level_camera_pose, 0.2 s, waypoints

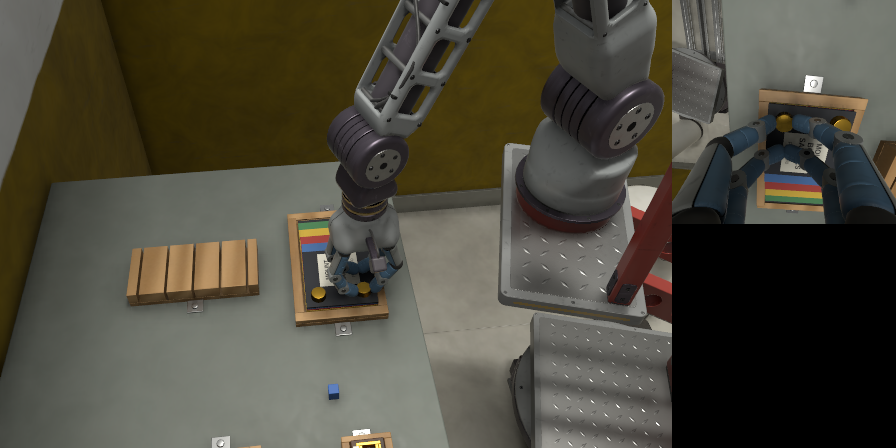R 37 757 575, 0 100 -1, -98 0 -22, 15, tips 19 -15 147, 18 16 146, -18 6 143, -18 -6 143. Base. Camera 1660, 0 74 67, 100 0 0
R509689394500600499402500478015t500500500i500500500m500500500r500500500 B500500500

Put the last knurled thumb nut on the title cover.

R512690393500600499404501530001t500513495i500477490m500490495r500510495
